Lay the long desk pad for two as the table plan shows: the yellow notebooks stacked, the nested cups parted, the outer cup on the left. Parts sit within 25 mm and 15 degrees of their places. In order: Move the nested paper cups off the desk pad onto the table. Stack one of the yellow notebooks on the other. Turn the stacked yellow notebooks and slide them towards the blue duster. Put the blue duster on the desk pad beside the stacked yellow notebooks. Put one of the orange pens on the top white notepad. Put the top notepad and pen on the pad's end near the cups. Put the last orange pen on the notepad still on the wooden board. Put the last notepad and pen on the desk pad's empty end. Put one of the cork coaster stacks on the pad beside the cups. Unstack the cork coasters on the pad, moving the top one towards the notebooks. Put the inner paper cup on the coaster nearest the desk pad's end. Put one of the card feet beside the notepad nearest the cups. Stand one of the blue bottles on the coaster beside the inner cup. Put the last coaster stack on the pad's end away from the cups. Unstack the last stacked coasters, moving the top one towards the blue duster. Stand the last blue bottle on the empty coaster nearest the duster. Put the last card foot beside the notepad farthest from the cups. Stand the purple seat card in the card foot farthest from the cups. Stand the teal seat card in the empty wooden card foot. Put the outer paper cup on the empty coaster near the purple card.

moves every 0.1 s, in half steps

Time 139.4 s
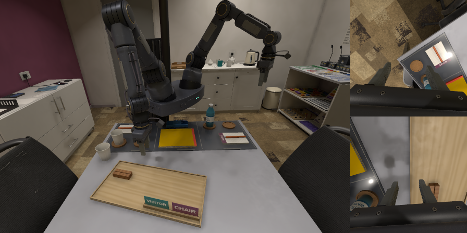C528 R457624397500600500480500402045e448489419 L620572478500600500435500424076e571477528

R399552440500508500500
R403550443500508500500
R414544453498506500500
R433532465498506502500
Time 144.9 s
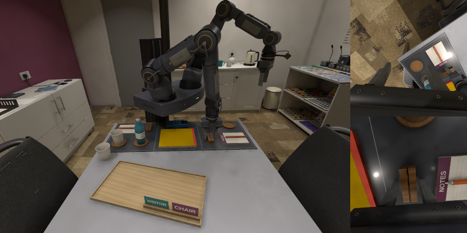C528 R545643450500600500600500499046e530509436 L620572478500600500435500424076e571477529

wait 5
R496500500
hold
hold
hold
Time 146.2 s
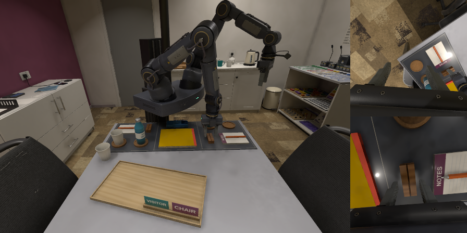C528 R545638449500600499600500494046e526505434 L620572478500600500435500424076e571477529

R498462472500544500500
R497460462500556500500
R497462456500564498500
R496464452500566498500
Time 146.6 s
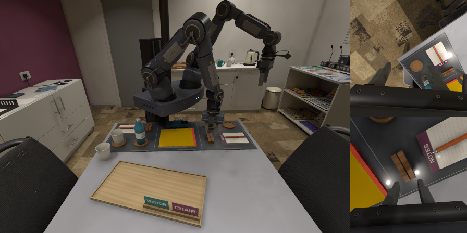C528 R544630441500600499590500456032e517498429 L620572478500600500435500424076e571477529

R496466450500564500500
R494466446500566500500
R494468444500566500500
R491468441500566500500
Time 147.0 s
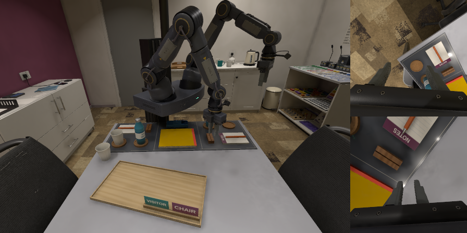C528 R544622429500600500558500419024e508494426 L620572478500600500435500424076e571477529

R489470437500566500500
R489470433500566500500
R486472429500566500500
R484474423500564502500
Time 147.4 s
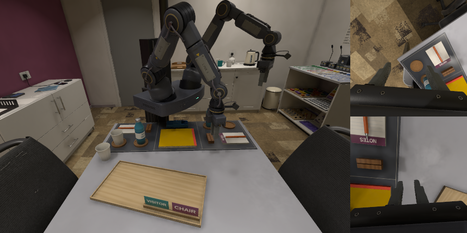C528 R541616414500600500511500401024e500491424 L620572478500600500435500424076e571477529

R481476415500564502500
R477478410500566500500
R475480408500566500500
R472484404498564500500
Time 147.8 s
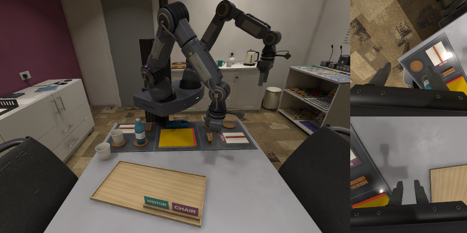C528 R537611395499600501462500408024e495491420 L620572478500600500435500424076e571477529

R470488402498564500500
R468490402500566500500
R468492402500568500500
R467496410500564500500
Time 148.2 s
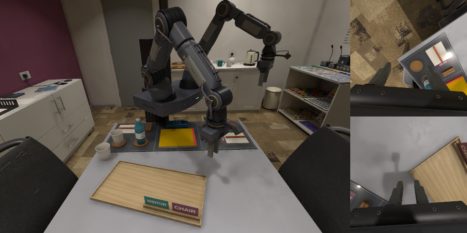C528 R530609373499600501422500438024e493496415 L620572478500600500435500424076e571477529

R467498416498564500500
R468502424498564500500
R469504432498566500500
R467506438500566500500
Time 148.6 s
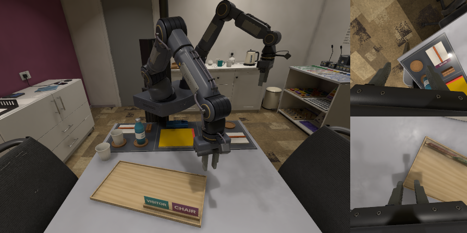C528 R523610356500600501402500483024e494503410 L620572478500600500435500424076e571477529

R470508450500564498500
R470512456498566498500
R473512464498566500500
R474514470500564500500
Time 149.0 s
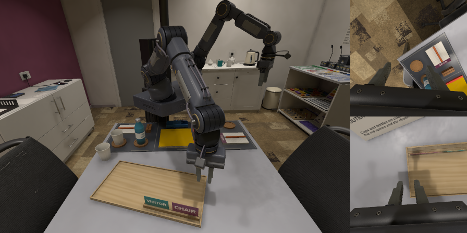C528 R517613345500600501405500532024e494509406 L620572478500600500435500424076e571477529

R474514474500566500500
R474516478498566500500
R472516482498566500500
R475518486500566500500
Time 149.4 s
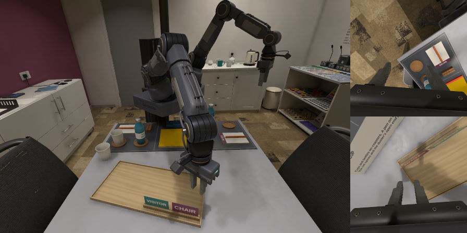C528 R511617340501600500432500574024e495514403 L620572478500600500435500424076e571477529

R477518488500566500500
R475520492498566500500
R475518492498566500500
R475518494500566500500
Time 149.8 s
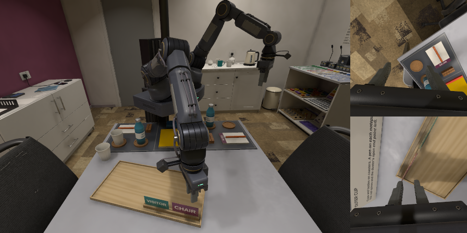C528 R506621337501600500476500597024e496518402 L620572478500600500435500424076e571477529

R476518496500564500500
R478518496500560500500
R484514499500546500500
R488510499500534502500
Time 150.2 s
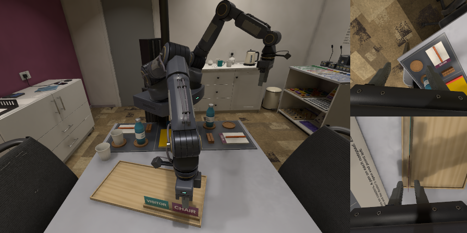C528 R502625336501600500519500598024e496522401 L620572478500600500435500424076e571477529

R494502500500518500500
R498498502500506500500
hold
hold
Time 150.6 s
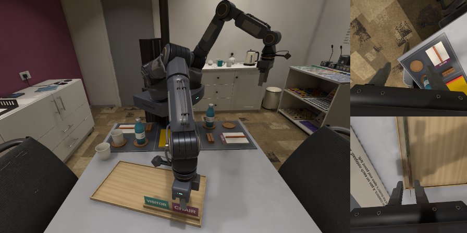C528 R501626336500600500527500596024e497523401 L620572478500600500435500424076e571477529

hold
hold
R500498504
hold
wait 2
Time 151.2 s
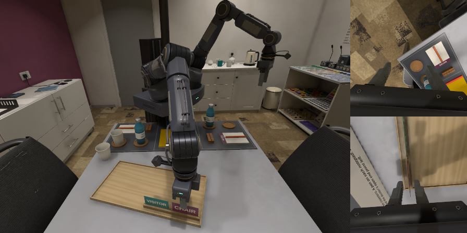C528 R501626336500600500527500596024e497523401 L620572478500600500435500424076e571477529

R500512504
R500528504
R500534502
R498528500
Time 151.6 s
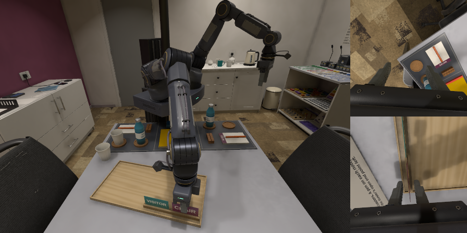C528 R501632336500600500527500596024e497526400 L620572478500600500435500424076e571477529

R498524502
R500518502
R500510504
hold
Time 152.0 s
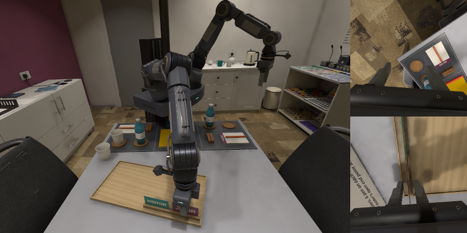C528 R501636336500600500527500596024e497529399 L620572478500600500435500424076e571477529

hold
hold
R500496502498500500476
hold
hold
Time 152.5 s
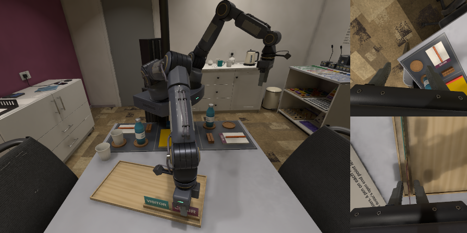C528 R501635336500600499527500596022e497529399 L620572478500600500435500424076e571477529

hold
hold
hold
R498496502
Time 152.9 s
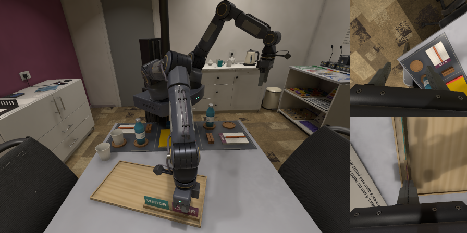C528 R501635336500600500527500596000e497529399 L620572478500600500435500424076e571477529

R498486502
R500472502
R500460502500498500500
R500454504500492500500
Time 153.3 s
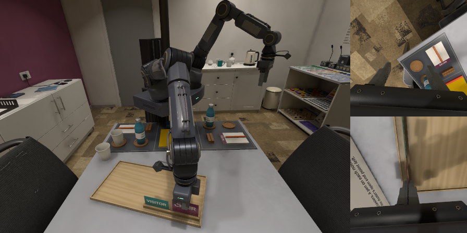C528 R501630336500600500526500596000e497525400 L620572478500600500435500424076e571477529

R504456506500476500500
R509464509500460500500
R511466515500446500500
R514466519500440500500
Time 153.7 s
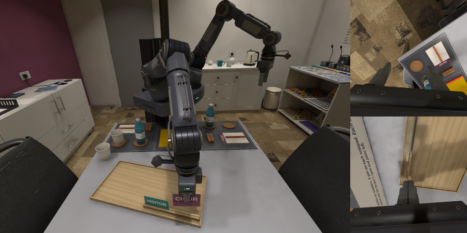C528 R503622338500600500498500600000e496518402 L620572478500600500435500424076e571477529

R514466521500436500500
R514468523500434500500
R516470527500434500500
R516472531500434500500
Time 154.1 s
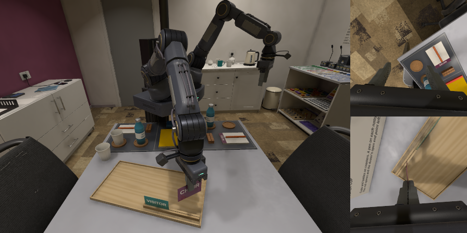C528 R506616343500600500451501587000e494510405 L620572478500600500435500424076e571477529

R519474533500434500500
R519474537500434500500
R519476541500436502500
R520478545500434502500
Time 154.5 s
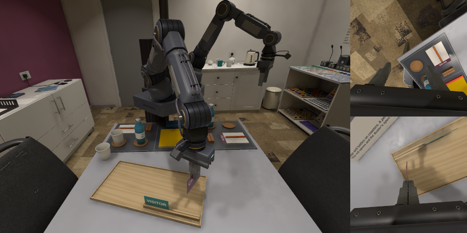C528 R510610350500600499415500553000e492503409 L620572478500600500435500424076e571477529

R522480548500434500500
R522482550502434500500
R525482556502432500500
R525484560500434500500
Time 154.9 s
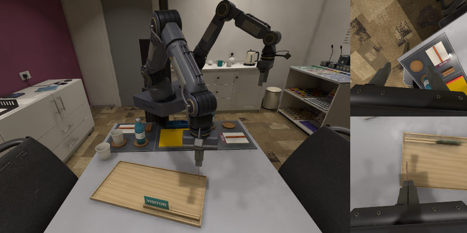C528 R515607361500600500400500505000e489496414 L620572478500600500435500424076e571477529

R525488566500436500500
R528490570500436500500
R528490572500434500500
R528492576500434500500
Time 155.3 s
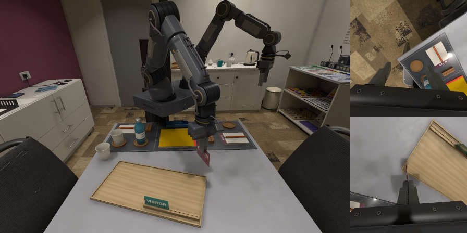C528 R521605375500600500410500456000e487489419 L620572478500600500435500424076e571477529

R528496578500434500500
R531498582500434500500
R528500580500436500500
R529500584500432500500
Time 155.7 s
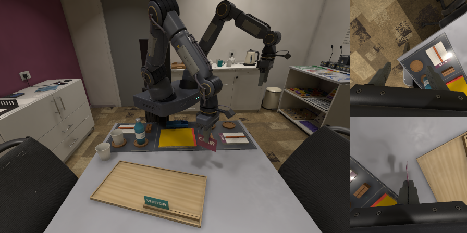C528 R528604392500600500442500418000e487486423 L620572478500600500435500424076e571477529

R529502584500434500500
R529506584500434500500
R527510584502434502500
R527510582502434502500
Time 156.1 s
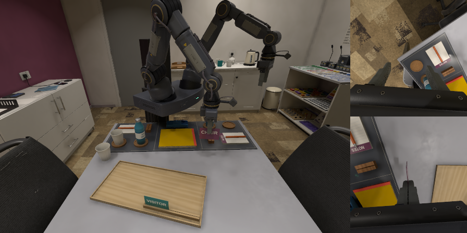C528 R534606410500600500489500401000e490484426 L620572478500600500435500424076e571477529

R526512580500434500500
R524516578500434498500e526508502
R522518572500434500500e530512500
R519520567500436500500
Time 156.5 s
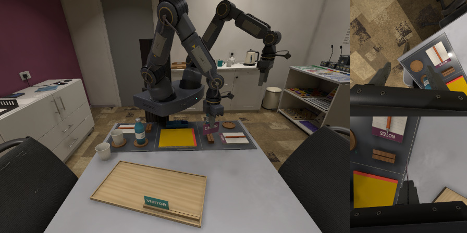C528 R540609427500600500539500408000e496485427 L620572478500600500435500424076e571477529

R517524563500436500500
R513526559500432500500
R512528553500434500500
R510532549500434500500
